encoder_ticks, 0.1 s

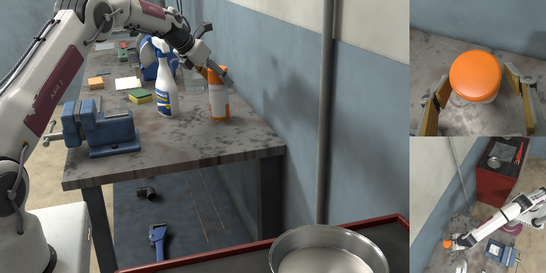R joints -54 51 57 -28 37 -137, 570 620 134, 57 31 -76, 47 -88 0, 86. Camera 283 -650 521, 16 90 -41, 98 -21 -8
1435,2630,2697,1732,2473,485,86

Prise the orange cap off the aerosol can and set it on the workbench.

1437,2641,2687,1731,2469,484,86
